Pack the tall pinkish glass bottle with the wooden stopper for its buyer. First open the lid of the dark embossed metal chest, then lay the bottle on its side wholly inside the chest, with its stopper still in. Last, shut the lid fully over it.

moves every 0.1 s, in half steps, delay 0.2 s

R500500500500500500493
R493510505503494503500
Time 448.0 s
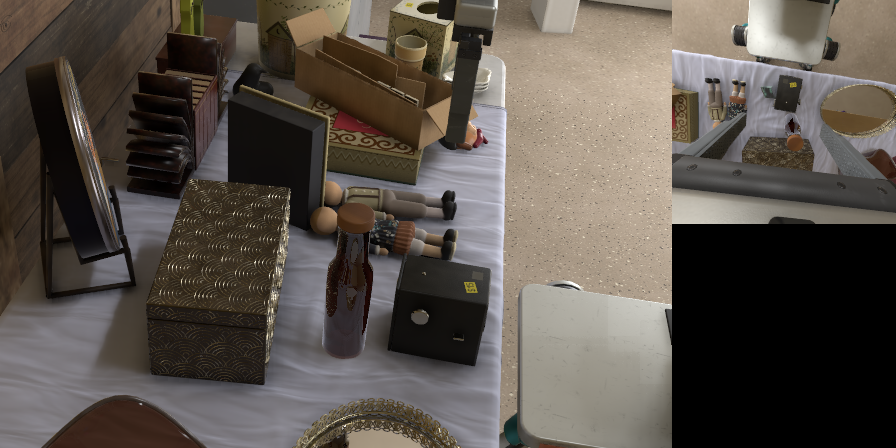C537 R554652518500600500485500401128e633543511

R482524514509484507483
R470540523513474512500
R460550529519466514491
R455556533520462518500
R451558533523460519490
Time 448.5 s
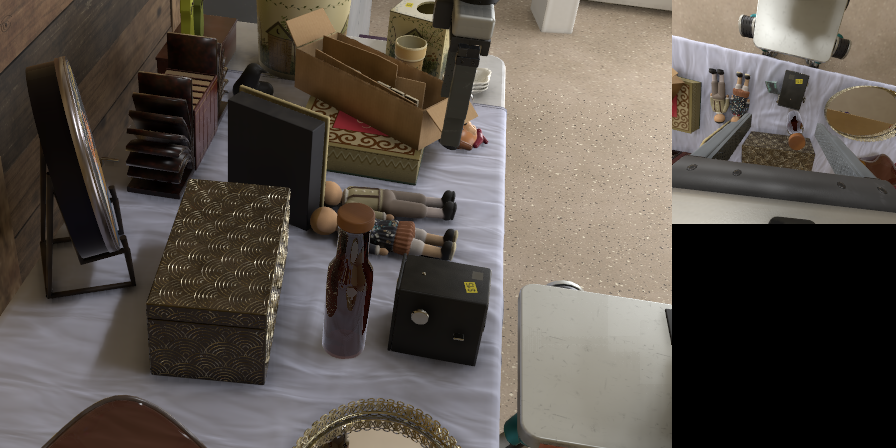C537 R551656520496600505494504400102e632543511

R451560533523460519500
R449558534523458519490
R449560534523458519500
R449558534523458519490
R449558534523458519500
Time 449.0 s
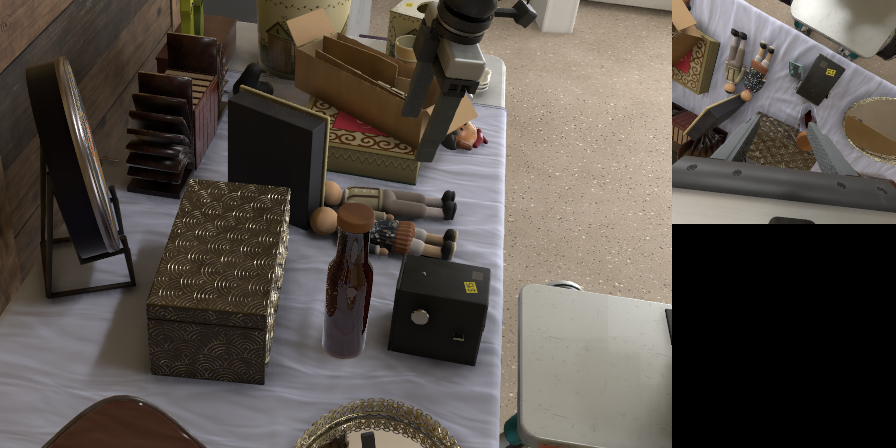C537 R542667527481597516519520404081e626545511

R450558531523458519491
R450558531523458519500
R449560529521460520500
R449560527521460520500
R450560527521458520500
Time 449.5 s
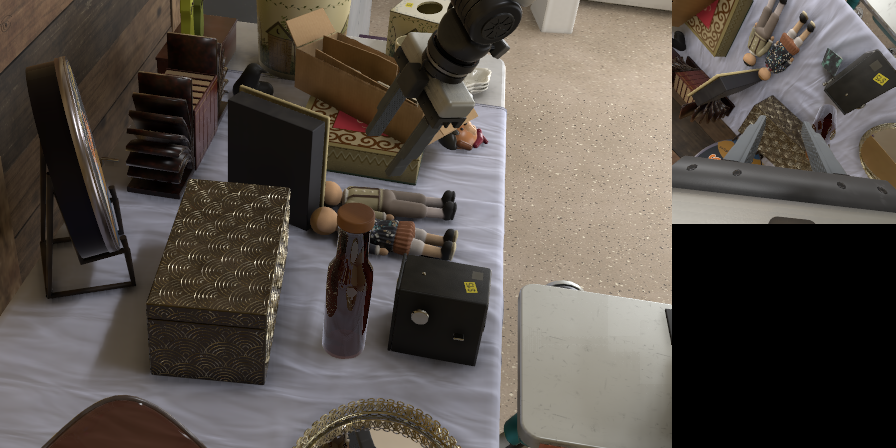C537 R531679534464590523542538417062e617549509

R452558526523458519500
R450552527523458521500
R447548528525458520500
R446546531526458522500
R445548529526458522500
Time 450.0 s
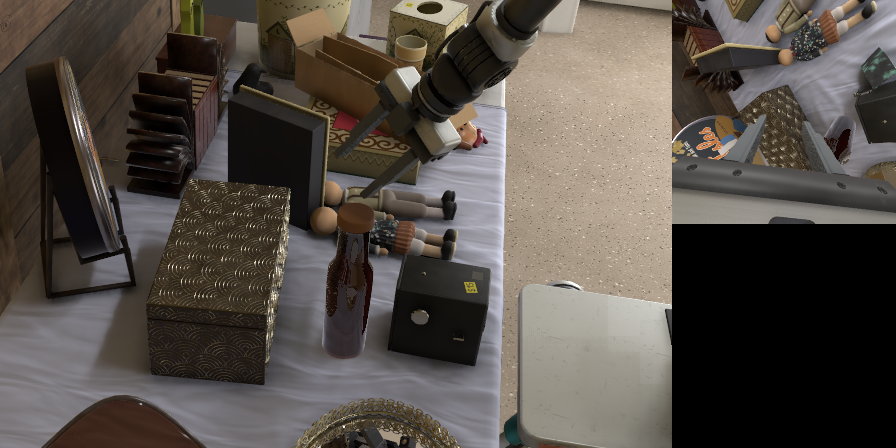C537 R522692539447582522557554438062e601562490

R449552527523458521500
R448554525523458521500
R450556527523458521500
R451558524523458519500
R453558521523460519500
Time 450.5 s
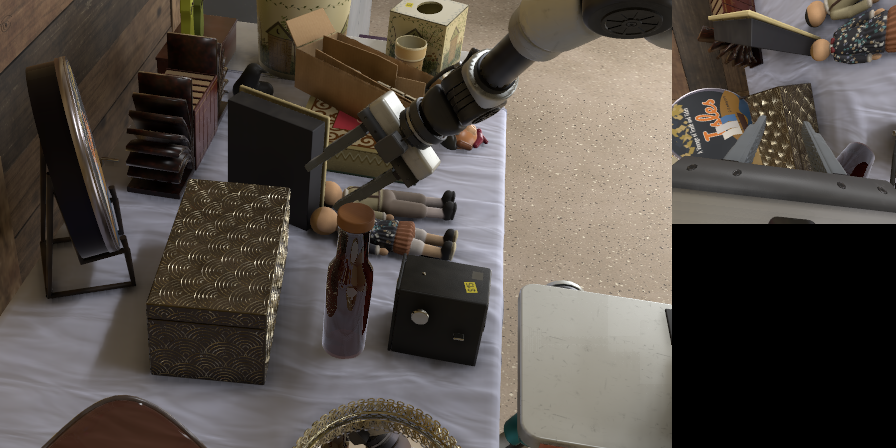C537 R511702545431570517562570466062e585587476

R458554519520462518500
R465548514518468517500
R476534510513476512500
R487520505
hold
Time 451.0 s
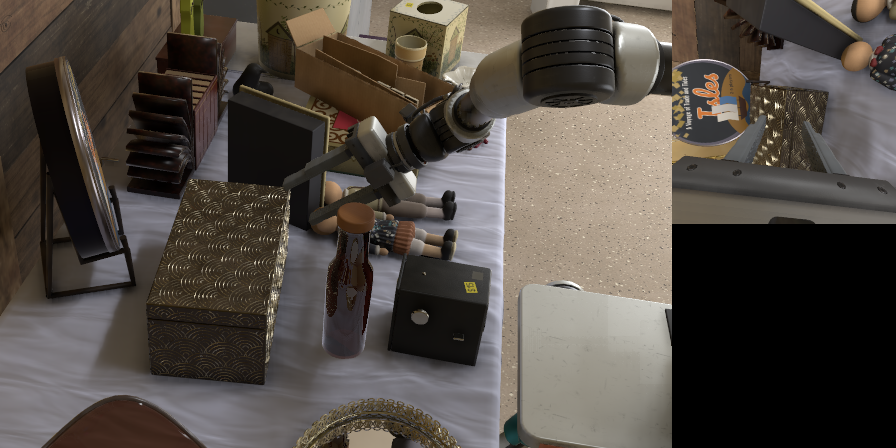C537 R503713549420559507559580492062e574611479

hold
hold
R496502502
R484508502
R470514501
R462516502
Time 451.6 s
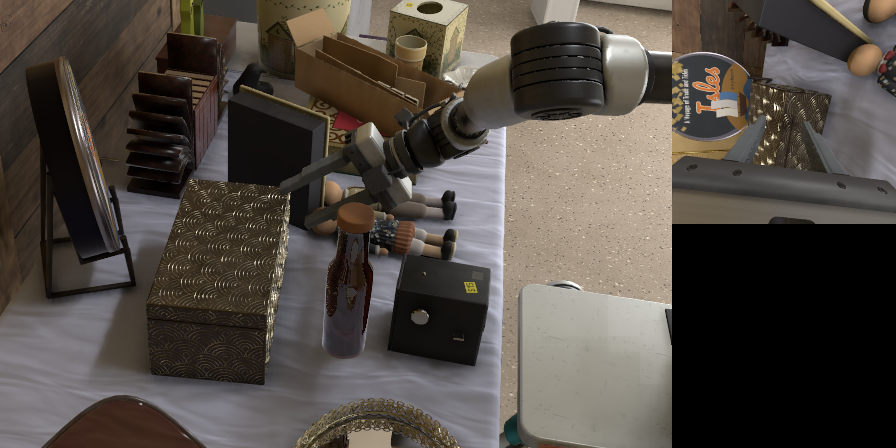C537 R502715549418558505557582497062e572616480

R462514502
R470506501
R480496499
R489488500
R494484500
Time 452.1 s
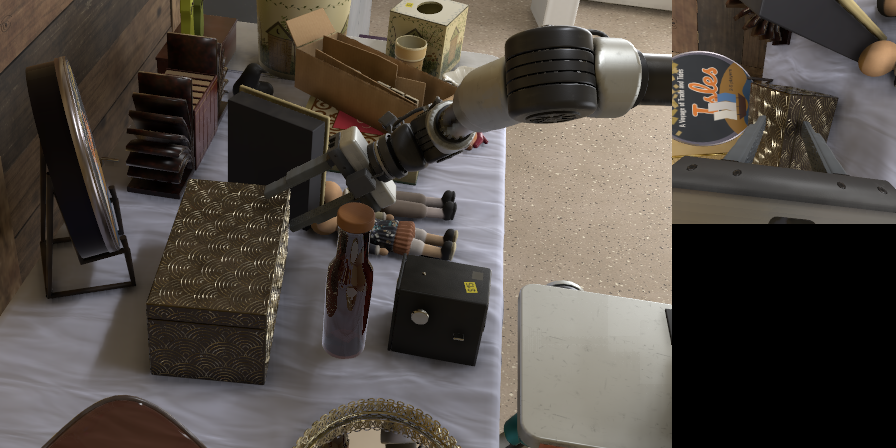C537 R495717550418558505557582497062e571618482

R492478501
R487472501e504486494
R483462500
R477450501500500500495
R465434499499500498500
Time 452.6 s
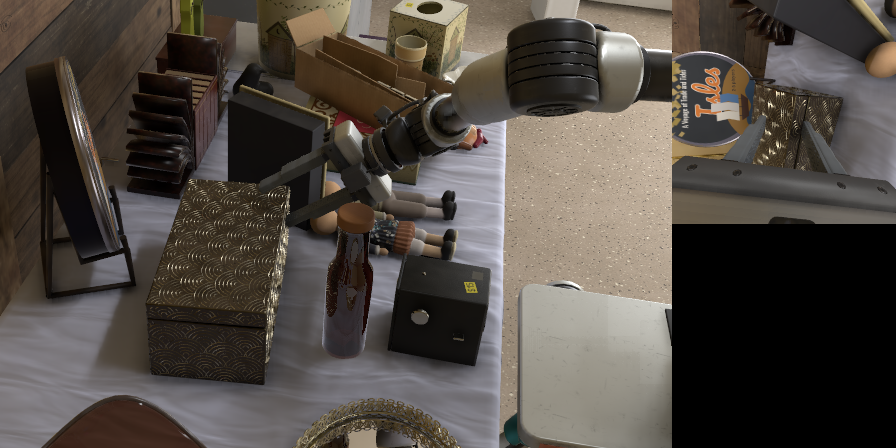C537 R494714550419558505558581497063e572616482

R452418500498500494493
R440404501499500492500
R428400503499500487495e518422523
R416404506500500485500e513436532
R406412508500500483500e506454541
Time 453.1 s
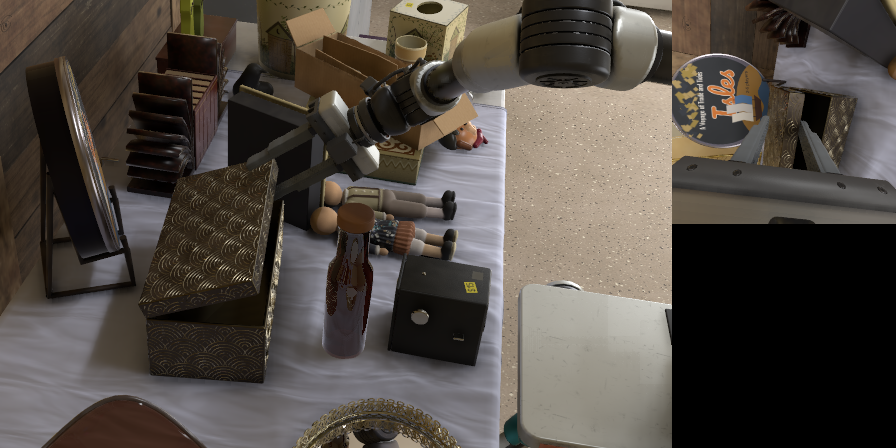C537 R488704550420560505560580496052e574605483

R396424510500500483500e496480549
R388440511500500485500
R385472510501502487500
R385502510502502488500
R395522508
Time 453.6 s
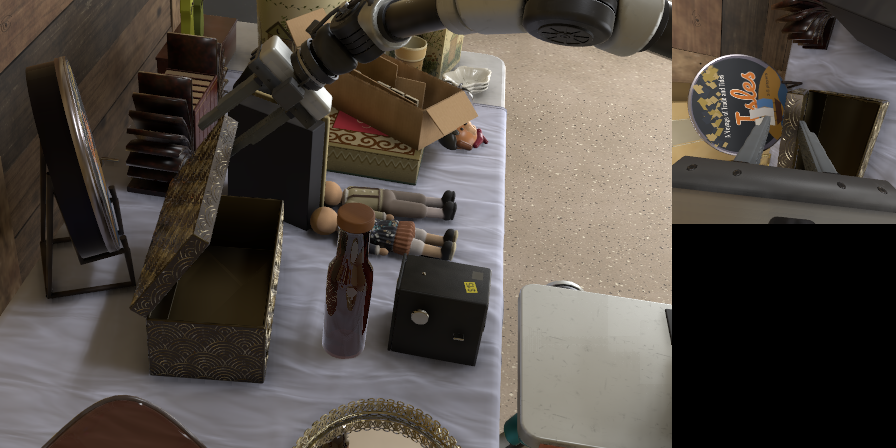C537 R468686551428569503569572496047e574598491

R407532505501500497503
R422532504500500500500
R432528502
R442524502
R451520501
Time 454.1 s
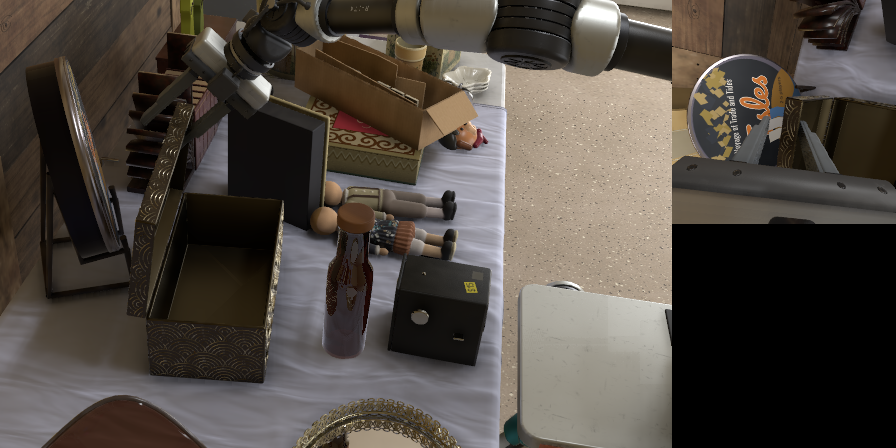C537 R448688553432573504573568496050e568614504

R468516500498500501500
hold
hold
hold
hold
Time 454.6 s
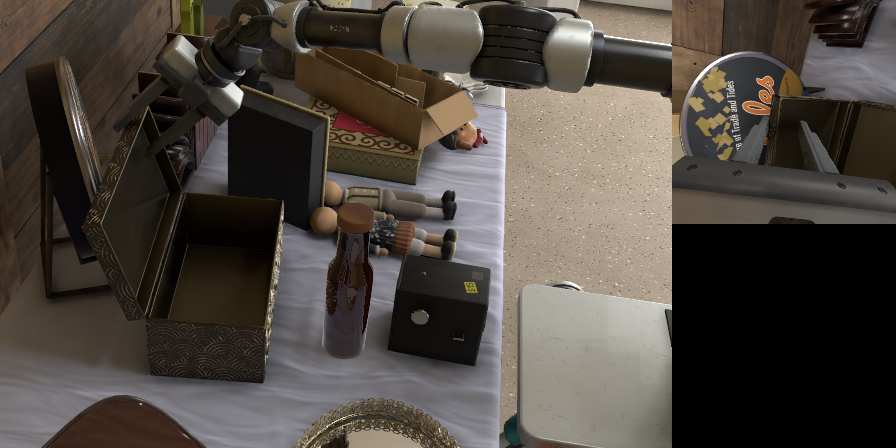C537 R439691553432573504573568496051e567626515

hold
R514478498
R529452497502500499500
R546420490510504494500
R561406480521508489505
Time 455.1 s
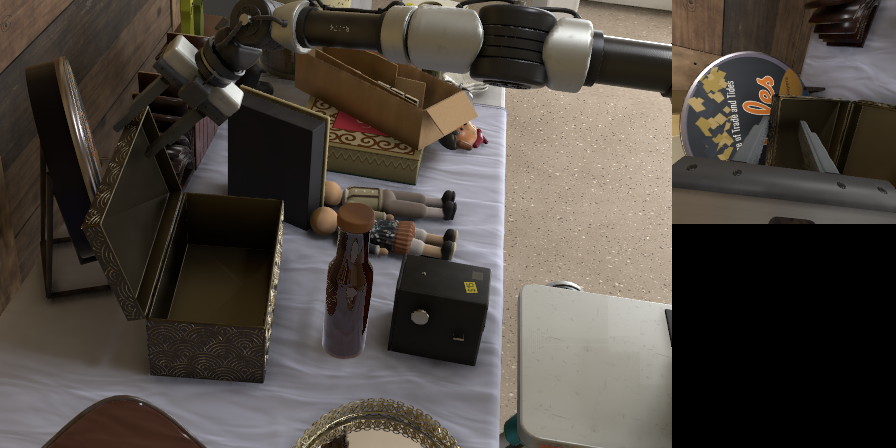C537 R440690553432573504573568496050e567625515

R576406463532512483500
R590416444537514481512
R601432425541516479500
R605448412541516479507
R607466403543516478500
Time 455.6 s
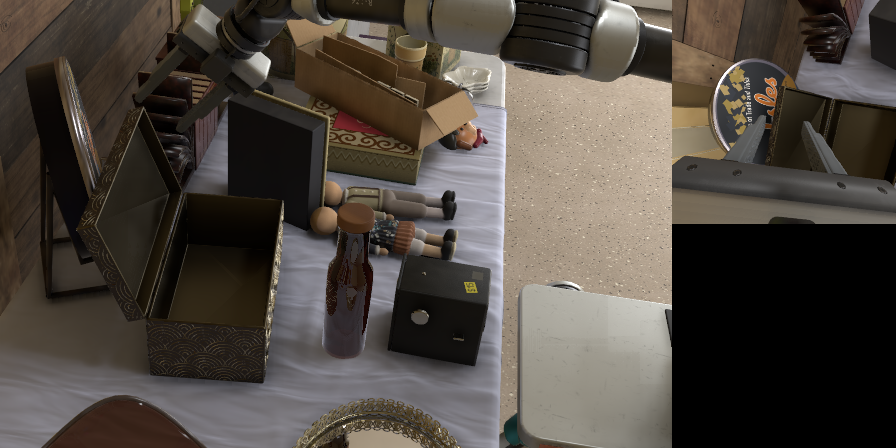C537 R453674547439577520578562502063e571608492

R606478399543516478508
R606492394543516478500
R603500393544516480507
R603510393544518480500
R602518394546518479507
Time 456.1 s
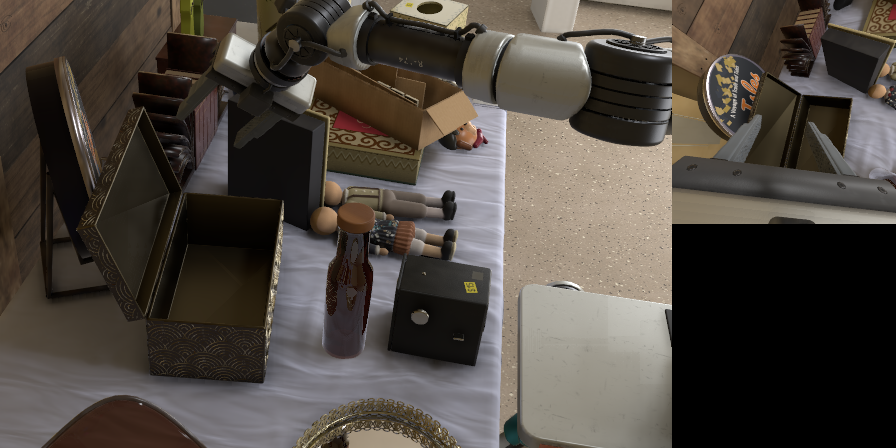C537 R474669527453575546587548510085e584610459

R602526394545516478500
R601532397543516478500
R601540399543516478500
R601550403544516480500
R601562407544516480500
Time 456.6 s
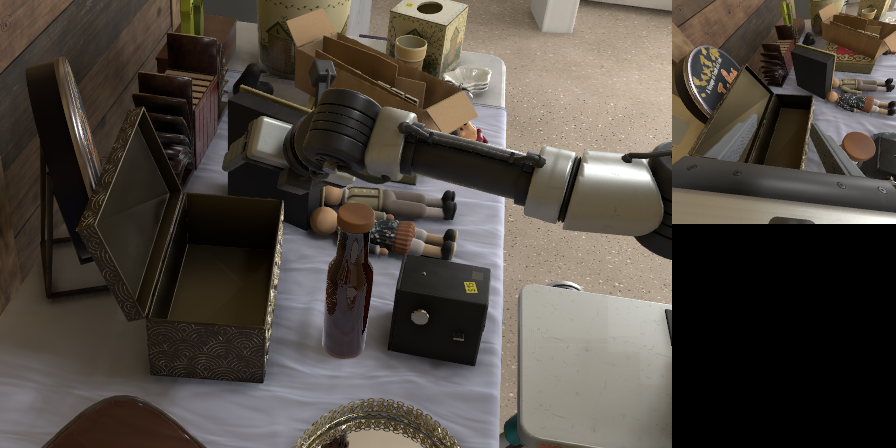C537 R494674506470564571594532512092e600628438

R600572416544516480500
R596586433543516478500
R591598452543516478500
R579608487543516478500
R564610519541516479500
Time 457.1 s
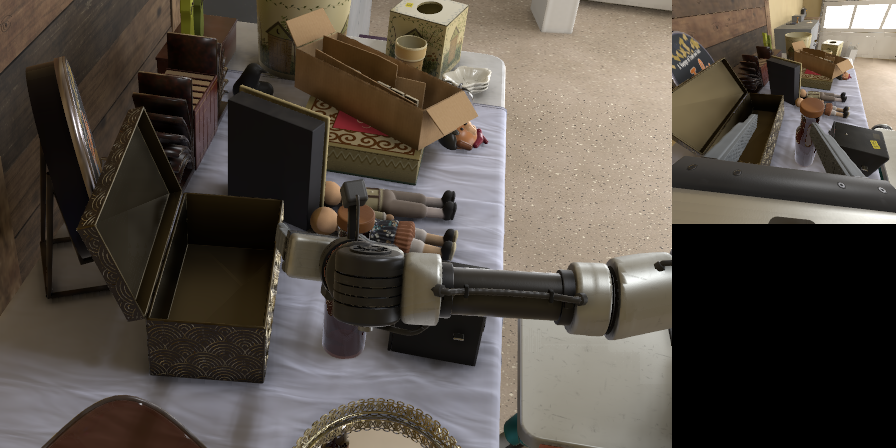C537 R513687490486544589598515509092e610648433

R543596543536514481500
R527576550527510487500
R515548537516506491500
R506524521509504494500
hold
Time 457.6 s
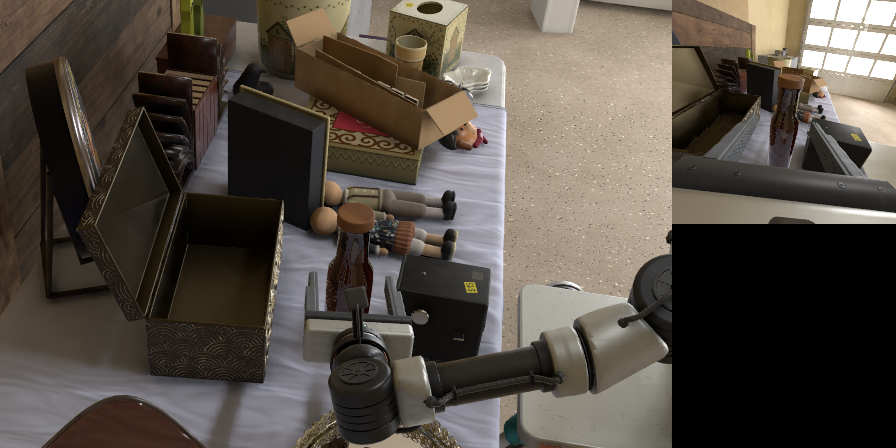C537 R523706494498521598600501502092e608666442

hold
hold
hold
R499520520
R500538543
R501550566
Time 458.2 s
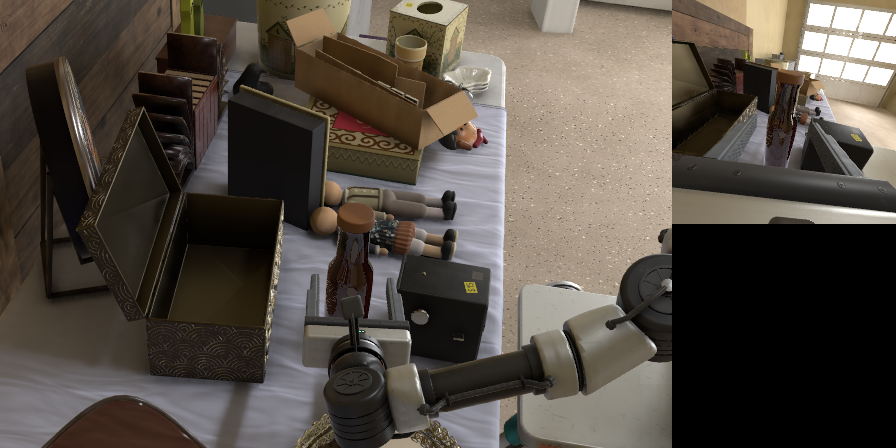C537 R524708496500519598600500500092e606668444

R499548578e504524516
R499538582e502516510
R498528576e500508506
R500518554e499502503
R501508530e503502501
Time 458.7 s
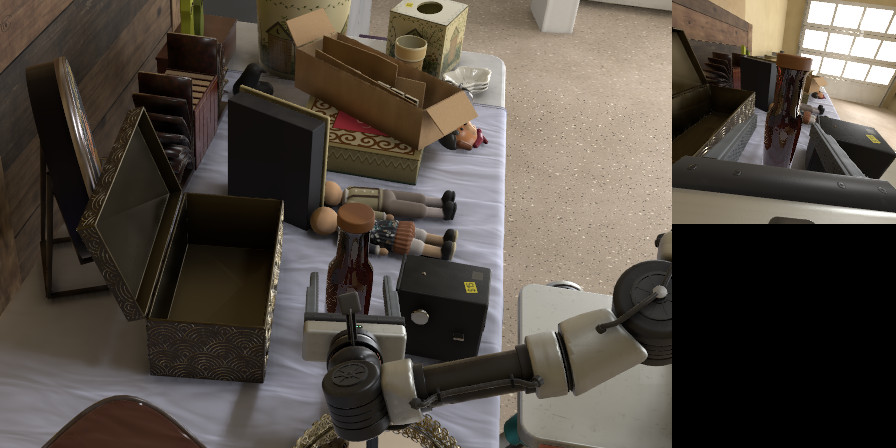C537 R524715507500519598600500500092e606672447

Re502500499
R502502504500500500460
R500502500500500500460
R500500500500500500460
R500500500500500500490
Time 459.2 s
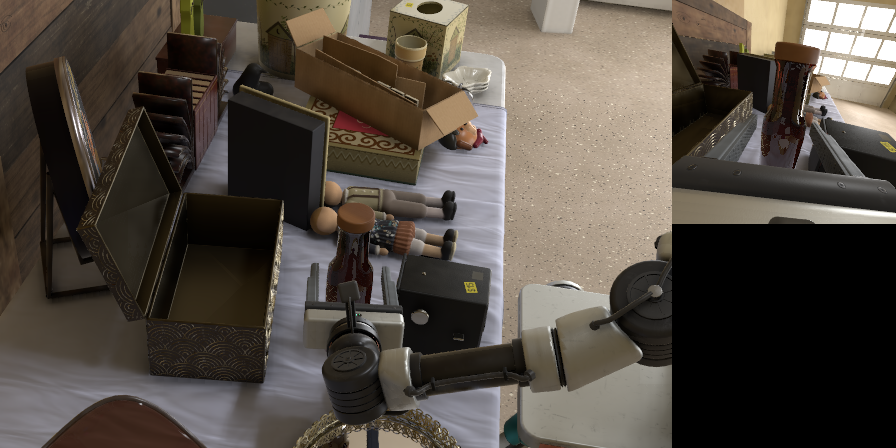C537 R524718514500519598600500500082e606673447

R500500500500500500490
R500500500500500500490
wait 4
R498474501494500502500
R496446500488498503500
R491424499474496504500
R488418498464496506500
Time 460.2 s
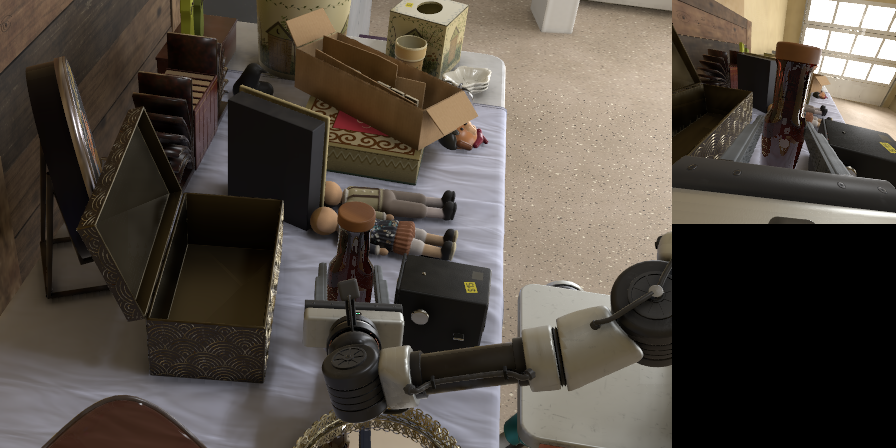C537 R524716514500520598600500500068e606672447

R486422502455494507500
R477424503454494508500
R470428506451494507500
R458434508449494508500
R445444514449494508500
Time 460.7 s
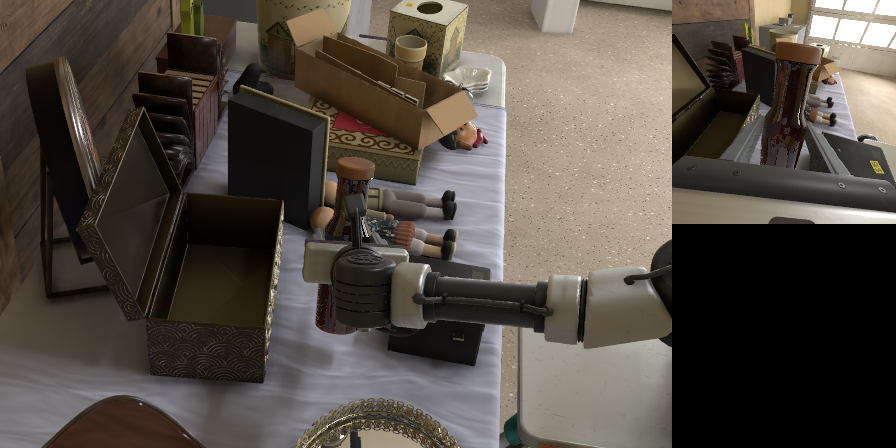C537 R520701514495546589600504503068e609655436

R436456517449494508500
R426474519449494508500
R420488522449494508500
R416504521449494508500
R416514521450494510500
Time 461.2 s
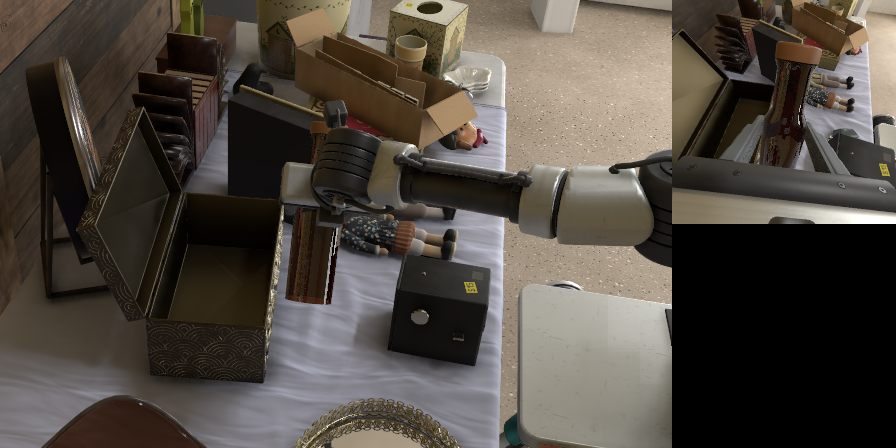C537 R509693517490573567599510504068e600630439

R415524519448494510500
R419532518448494510500
R421538517447494508500
R422542516447494508500
R425546513447494508500
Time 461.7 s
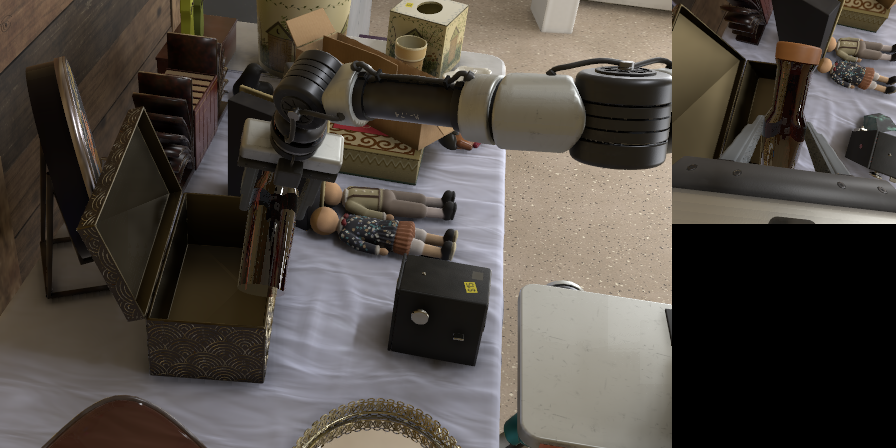C537 R493697521483591538599517503068e584616457

R427548512447494508500
R431552511448494510500
R435554509448494510500
R447552507454494508500
R460546503460494508500
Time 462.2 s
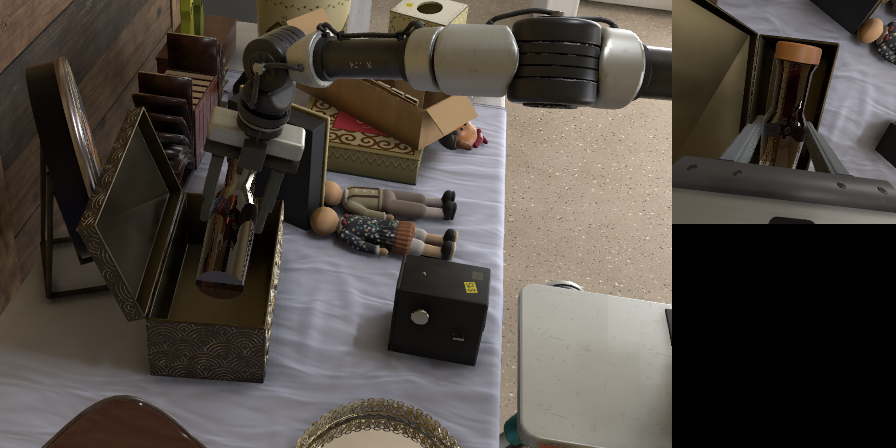C537 R479706524478597507598522500068e572615483

R475530502474496504500
hold
hold
hold
R501500497498500501500
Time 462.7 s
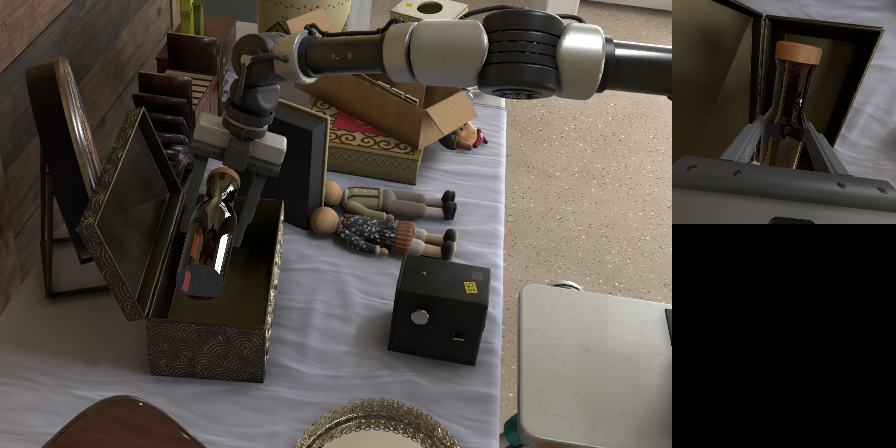C537 R471714525474595483597526498068e567622503

hold
hold
hold
R500532500
R501566502
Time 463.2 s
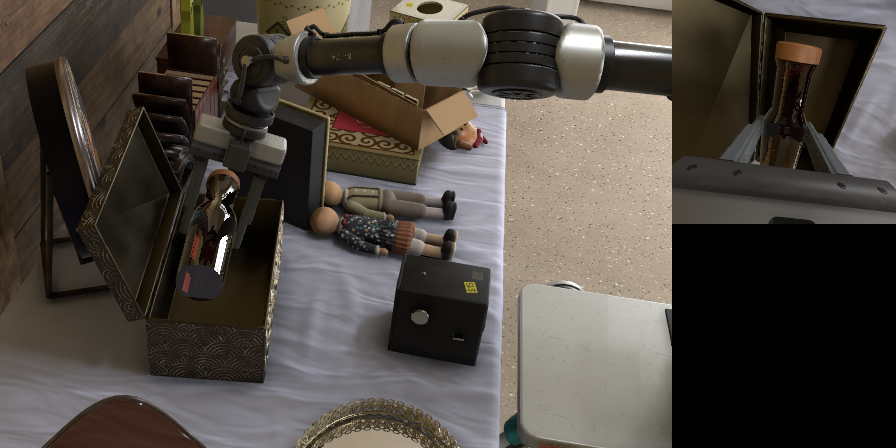C537 R471714525474595482597526498068e567623504

R503598501
R500610500498502501500
R502610499
R500602500
R500580500
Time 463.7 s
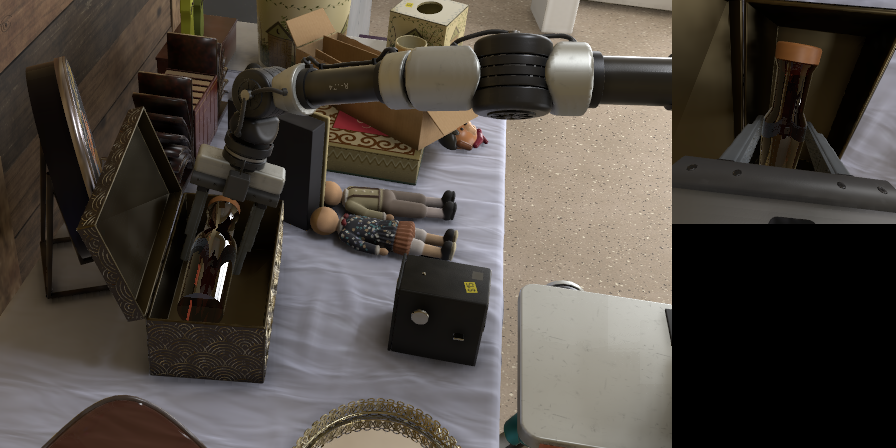C537 R471729525474595482597526497068e567631506

R500558500
R502538499
R500530500500500500515
R500518500
hold
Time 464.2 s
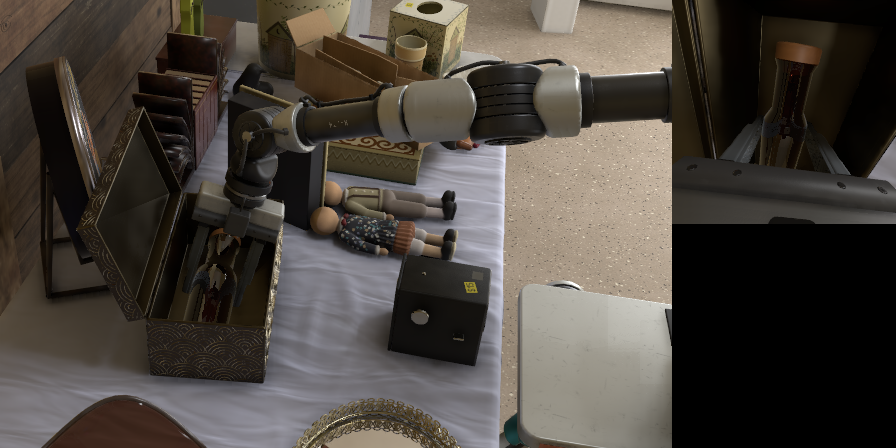C537 R472743525474595482597526497068e568644512

hold
hold
hold
R503478501
R506446500
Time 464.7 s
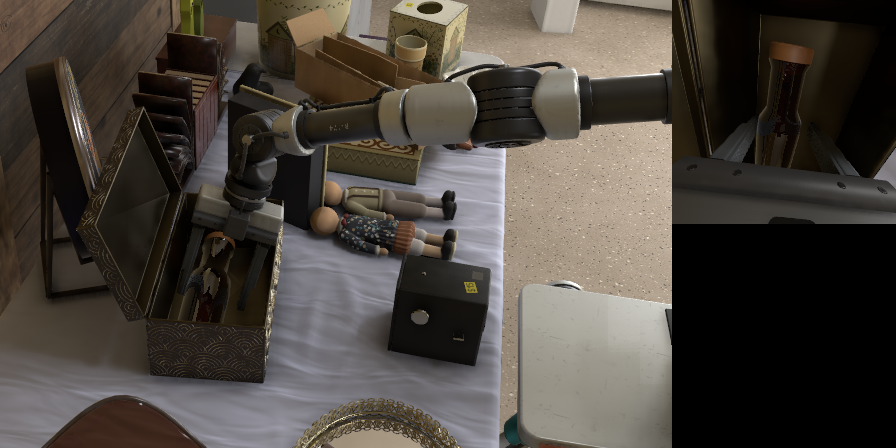C537 R471744525474595482597526497083e568646513

R508406499502500504500
R509382494503500507494
R497372488505502513500
R483370479508504520487
R468372468510506524500
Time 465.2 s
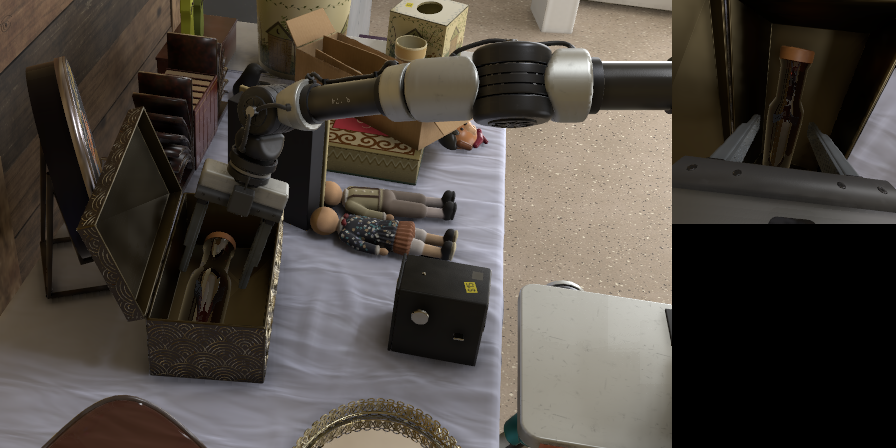C537 R472730525472594483596528497077e567633505

R457376459511506526492
R449380454511506528500
R442386448511506528494
R438390443511506528500
R432394439511506528500
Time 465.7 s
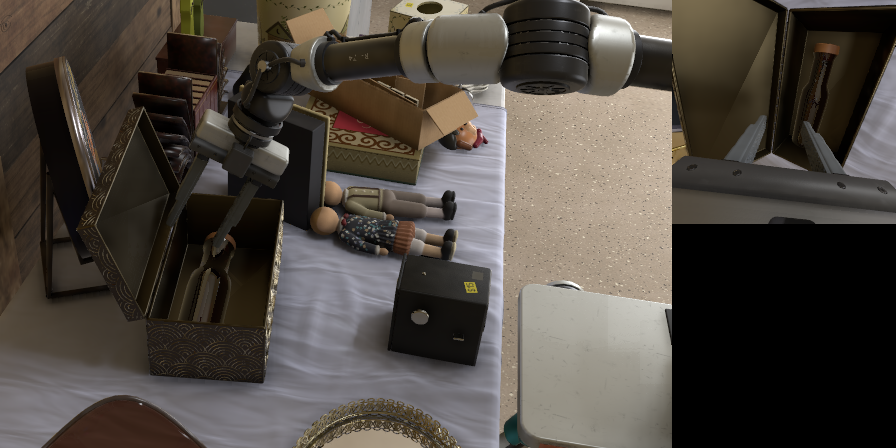C537 R465706518455589490590544496056e570613490

R427398437512506530500
R422408436511506528500
R425430444511504526500
R433456456508504520500
R454480471506502515500
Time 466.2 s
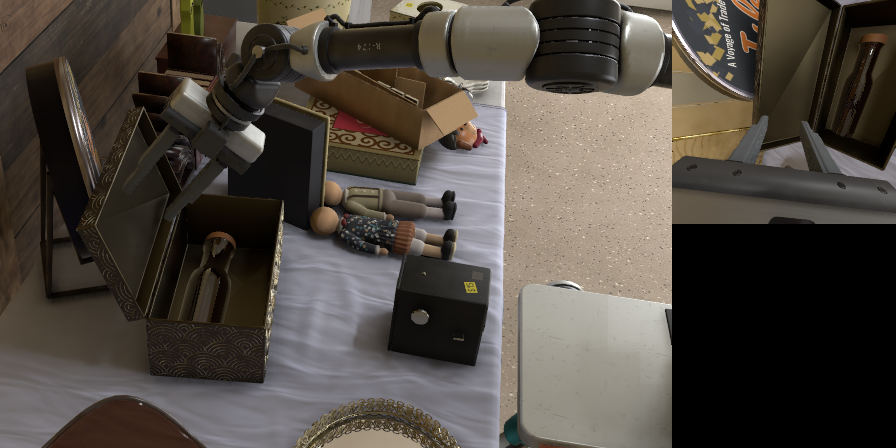C537 R451685506439579499579561497055e575607479

hold
R489496494
hold
hold
hold
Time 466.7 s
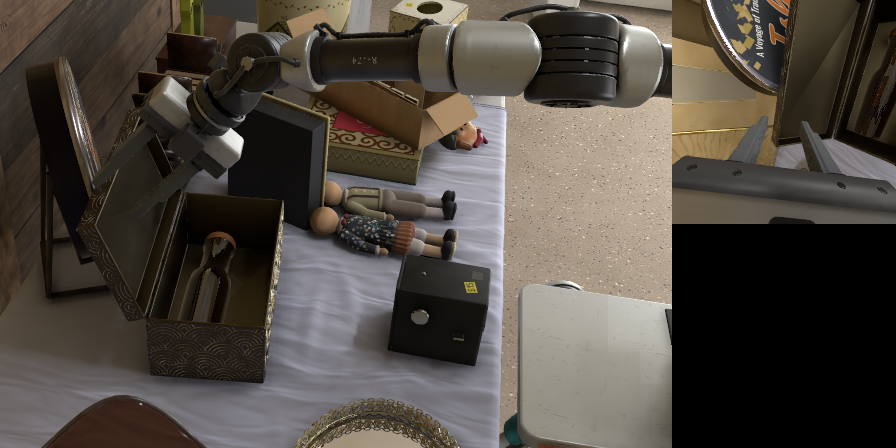C537 R444681502433574502574567498055e575611477

R485520500
R468538502
R456554503
R456556503
R478544500
R508528499
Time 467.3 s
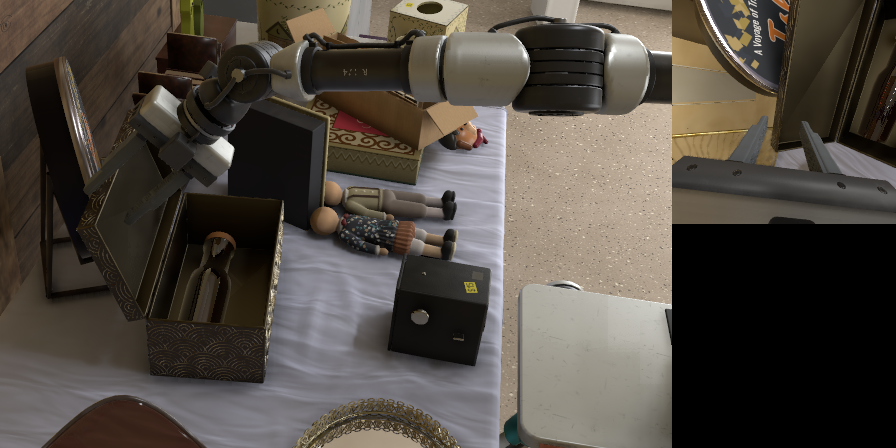C537 R440686502433574502574567498055e572617481

R540502497
R566484497498500501491
R591478495
R609482497499500498486
R623498495500500500500
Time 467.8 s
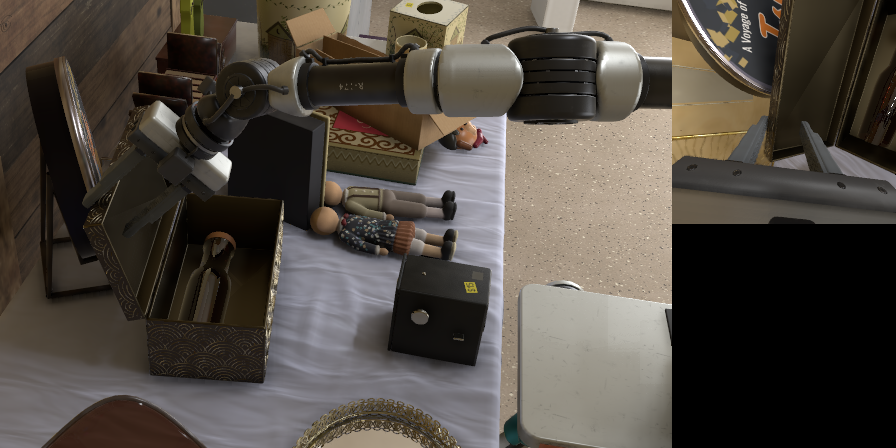C537 R441690502432574502574568498056e572617480

R625510495501500502500
R621520494501500508500e558418457
R613528495501500513509e554462437
R605544498502502516500e550516411
R596556502502502521514
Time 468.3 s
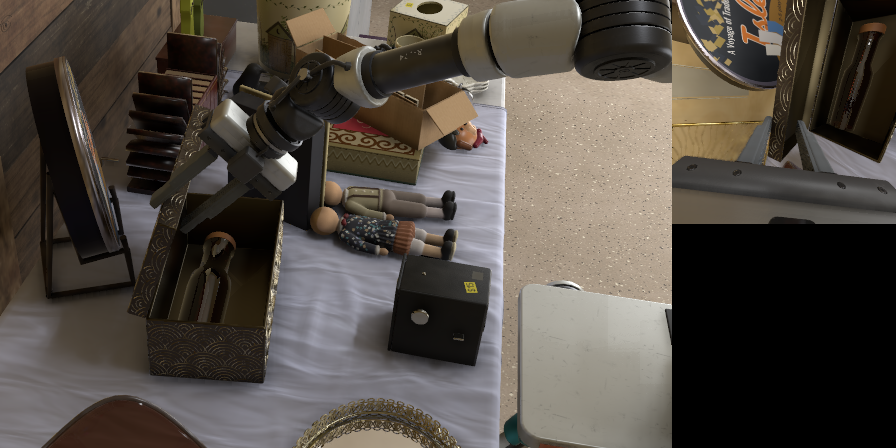C537 R463688501430571501571570498042e584595469

R581566504503502524500
R571570504502500525516
R557568503502500521500
R549566504
R538560502
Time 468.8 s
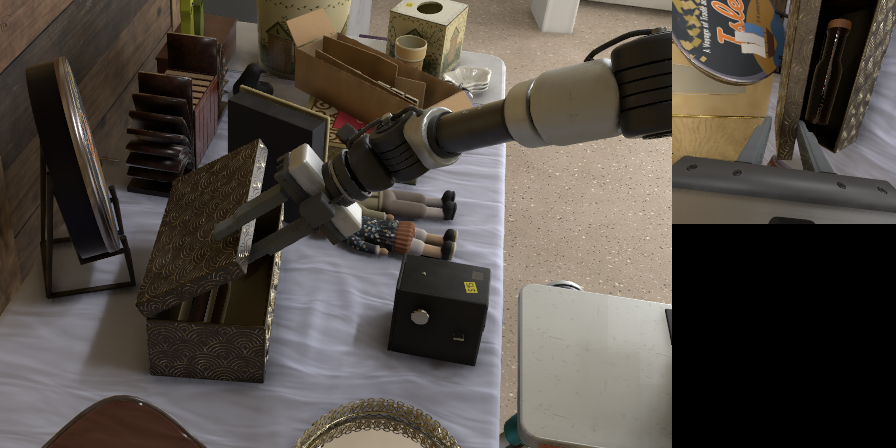C537 R482700500422562502562578498048e592606450

R529556501
R520546501
R511538500
R508528499e505532491
R506520498e504524494
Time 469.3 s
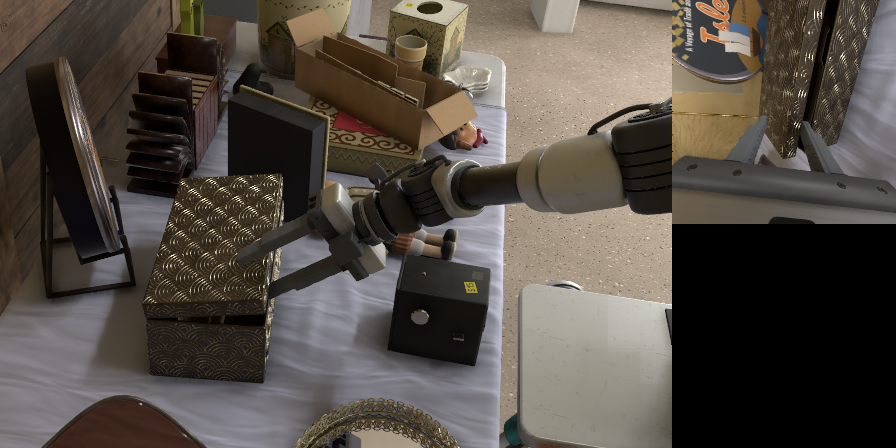C537 R490712500418557502557582498059e595620444

R504512498
R502506499
R503506501
R503506501
hold
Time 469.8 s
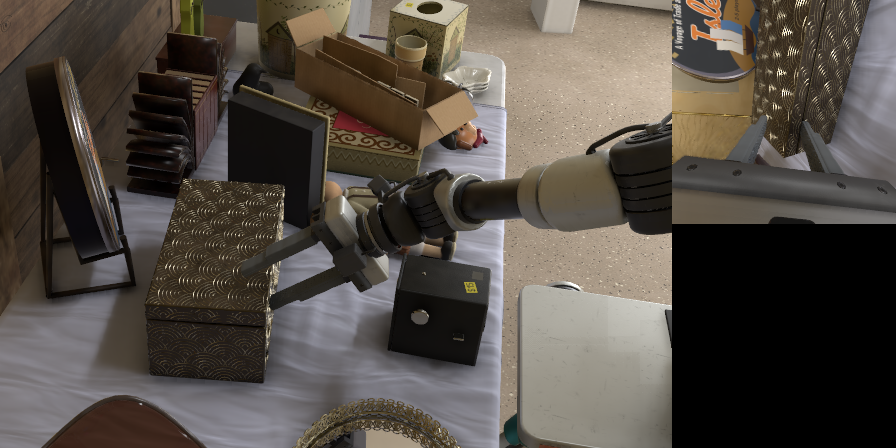C537 R491716500418557502557582498059e595624443

hold
R528496499500500500504
R553484498500500500540
R572454497500500500540
R574426496500500500540
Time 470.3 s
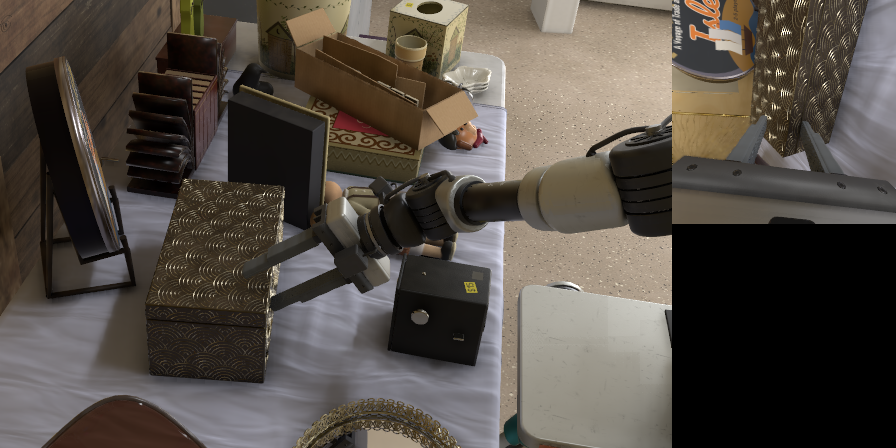C537 R492716500418558502557582498062e595625443

R560404499500500500526e547414477
R543394500
R526402500
R513418501
R507446501
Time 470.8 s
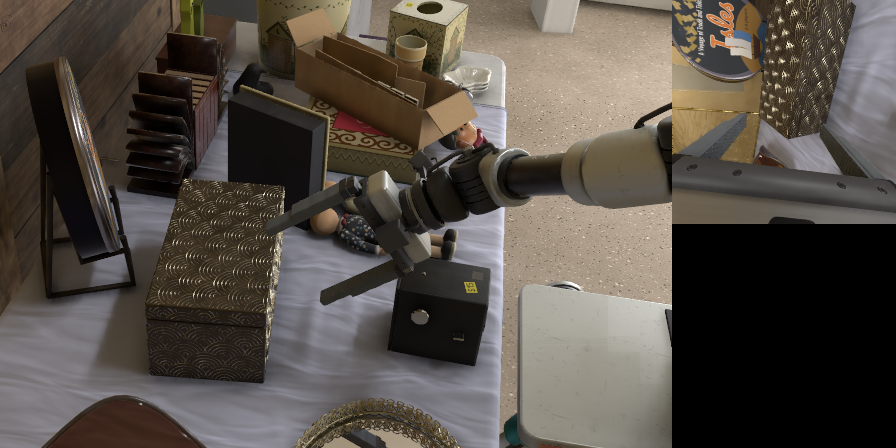C537 R505702500418557503557582498128e604612438

hold
hold
hold
hold
hold
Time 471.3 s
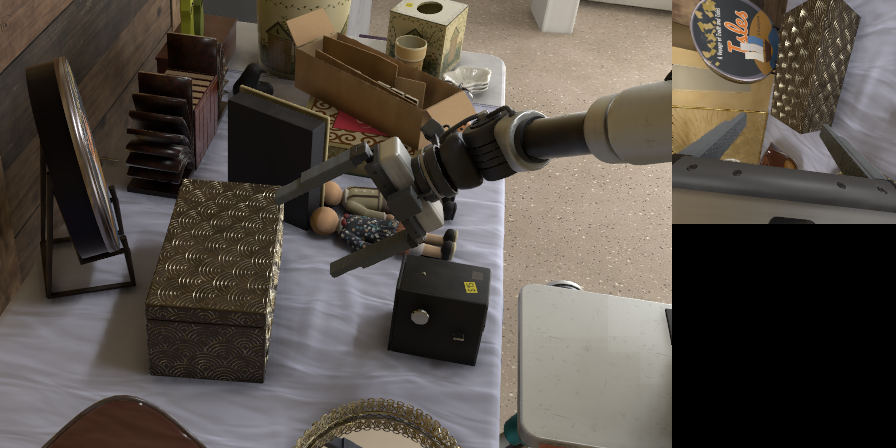C537 R506692500418557502557582498128e607601439

hold
hold
hold
hold
hold
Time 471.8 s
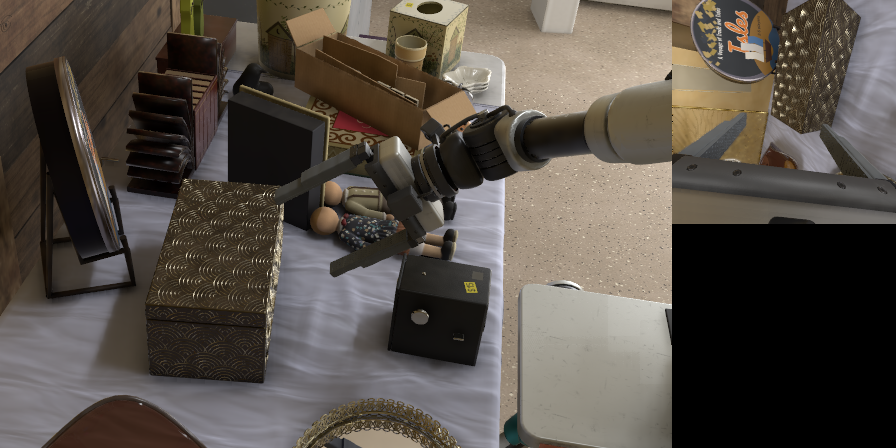C537 R506691500418557502557582498128e607601439

hold
hold
hold
hold
hold
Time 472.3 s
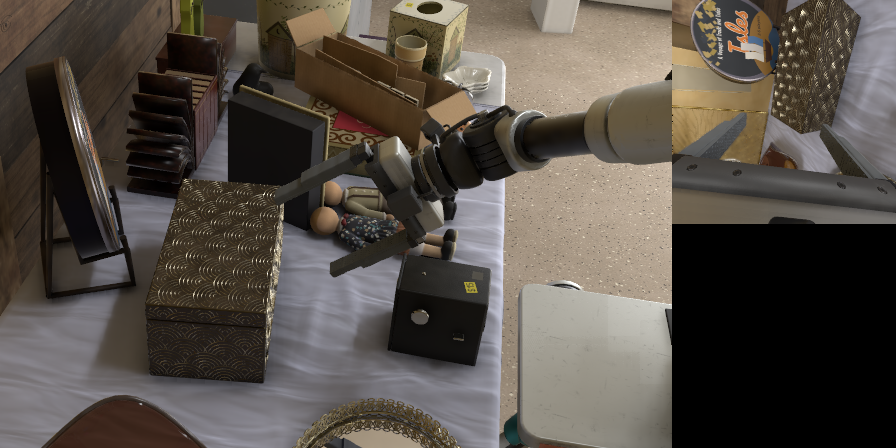C537 R506691500418557502557582498128e607601439

done
